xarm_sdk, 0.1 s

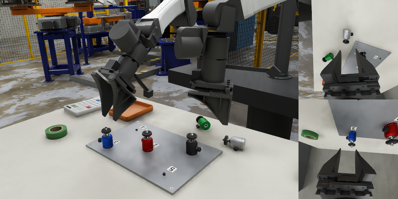R 670 -96 84, 75 10 -65, -13 99 0, 44. L 467 119 81, 8 -4 -100, 83 56 5, 44. Camera 973 473 354, -57 -75 -34, -78 62 -5
right.set_servo_cartesian([670.0, -96.2, 84.0, 179.7, 49.1, -172.9])
right.set_gripper_position(495)
left.set_servo_cartesian([466.7, 118.7, 81.0, 177.3, 4.3, 123.9])
left.set_gripper_position(496)

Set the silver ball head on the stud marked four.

right.set_servo_cartesian([648.3, -128.2, 107.9, 179.0, 46.7, -174.4])
left.set_servo_cartesian([461.5, 121.3, 56.3, 179.7, -2.8, 114.6])
